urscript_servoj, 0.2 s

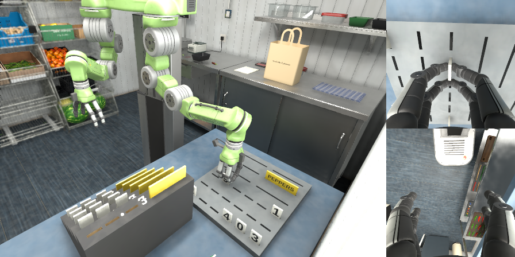R joints -32 -58 96 80 105 165 47, 314 -48 162, 0 0 -100, 0 100 0, 126, tips 18 -74 147, 18 74 147, -18 74 147, -18 -74 147. L joints 77 -19 80 40 44 -126 -43, 176 604 60, 0 0 -100, -98 19 0, 0, tips 18 6 146, 18 -9 146, -18 -5 145, -18 5 145. Torso joints 763. Base. Camera 814 840 678, -72 -46 -52, -56 83 4
servoj([-0.5670, -1.0099, 1.6800, 1.3981, 1.8282, 2.8800, 0.8242]) # right
rq_move(0) # right
set_thumb([0.018, -0.074, 0.147]) # right
set_index([0.018, 0.074, 0.147]) # right
set_middle([-0.018, 0.074, 0.147]) # right
set_ring([-0.018, -0.074, 0.147]) # right
servoj([1.3395, -0.3314, 1.3902, 0.7067, 0.7763, -2.1975, -0.7518]) # left
rq_move(255) # left
set_thumb([0.018, 0.006, 0.146]) # left
set_index([0.018, -0.009, 0.146]) # left
set_middle([-0.018, -0.005, 0.145]) # left
set_ring([-0.018, 0.005, 0.145]) # left
set_torso([0.763])
set_base([0.000, 0.000, 0.0000])

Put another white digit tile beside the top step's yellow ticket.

servoj([1.3391, -0.3347, 1.4121, 0.7008, 0.7893, -2.2180, -0.7387]) # left
set_thumb([0.018, -0.011, 0.137]) # left
set_index([0.018, 0.016, 0.133]) # left
set_middle([-0.018, 0.017, 0.133]) # left
set_ring([-0.018, -0.017, 0.132]) # left
